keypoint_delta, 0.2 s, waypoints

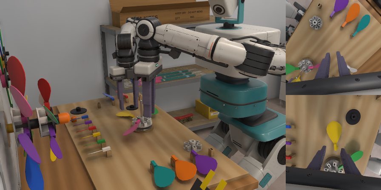R -76 456 1201, 1 100 0, 92 0 39, 50. L 4 375 926, -3 100 1, -34 0 -94, 22. Base. Camera 533, -1 33 95, 100 4 0

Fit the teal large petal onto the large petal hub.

R493500496542502516484498495 L501502478495500503507500498 B500500500
